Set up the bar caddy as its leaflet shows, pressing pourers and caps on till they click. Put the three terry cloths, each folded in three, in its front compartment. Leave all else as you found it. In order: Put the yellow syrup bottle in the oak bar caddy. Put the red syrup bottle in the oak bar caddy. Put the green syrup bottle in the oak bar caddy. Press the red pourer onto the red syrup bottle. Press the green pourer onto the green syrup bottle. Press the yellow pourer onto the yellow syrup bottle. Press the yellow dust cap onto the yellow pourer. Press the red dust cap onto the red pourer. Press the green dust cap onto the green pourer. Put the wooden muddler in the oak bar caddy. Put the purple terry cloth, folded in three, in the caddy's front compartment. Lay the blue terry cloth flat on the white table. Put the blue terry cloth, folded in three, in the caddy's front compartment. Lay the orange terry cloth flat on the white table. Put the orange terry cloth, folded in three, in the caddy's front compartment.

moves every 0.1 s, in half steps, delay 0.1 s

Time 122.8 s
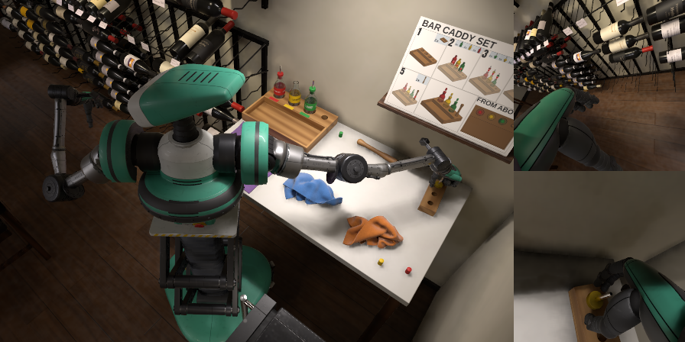C550 R674780465499600500596501526044t515517624i523576625m506576625r490541566l478539560e570725437 L333744524500600499497499400096t515512623i521394624m504394625r487393622l472396602e329747435

R498508501
R500500500m500501501
Rm500502501
R500500500
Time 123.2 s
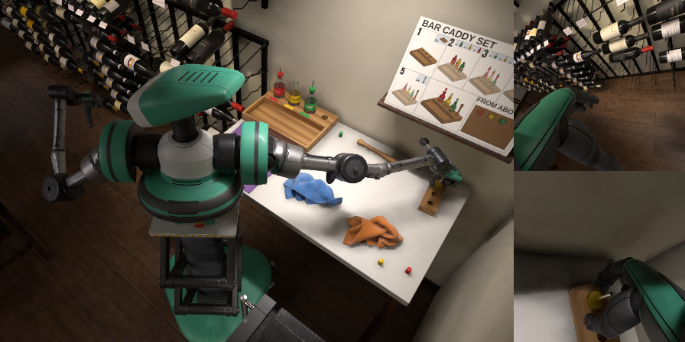C550 R674780465500600500597500526044t515517624i523576625m506576625r490541566l478539560e570725437 L333744524500600499497499400096t515512623i521394624m504394625r487393622l472396602e329747435

hold
Rm500502501
hold
Rt500503500i500497500m500498500
Rt500509500i500492500m500492500
Rt500512500i500489500m500488500
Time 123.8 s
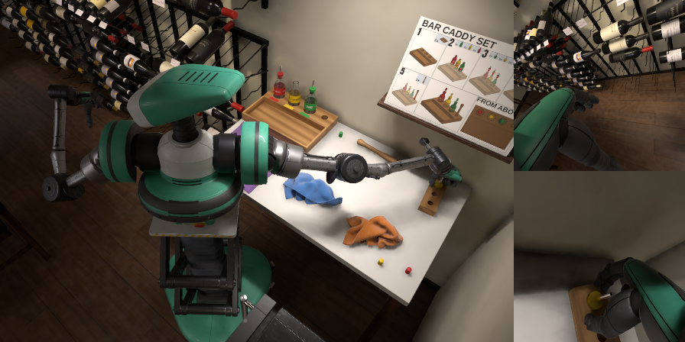C550 R674780465500600500597501526043t515518624i523575625m506576625r490541566l478539560e570725437 L333744524500600499497499400096t515512623i521394624m504394625r487393622l472396602e329747435

Rt500511500i500489500m500488500
R497500499t500510500i500491500m500490500
Rt501507498i500498499m500497498r500500499l500500499
Rt502522492i499492497m500492495r500500497l501501498
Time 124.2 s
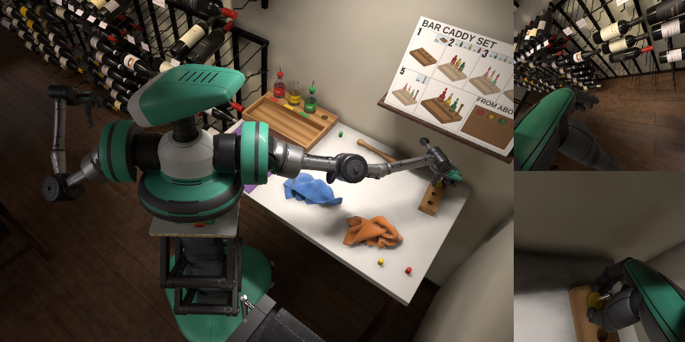C550 R674780465500600500596501526023t515527625i524564626m506565626r490541566l478539560e570725437 L333744524500600499497499400096t515512623i521394624m504394625r487393622l472396602e329747435

R500502500t504535484i498485494m499485492l501500497
Rt504535483i497483493m499483492r500500497l501501497
Rt504536483i497480492m499480491r500500497
Ri497480493r500500497l500500498
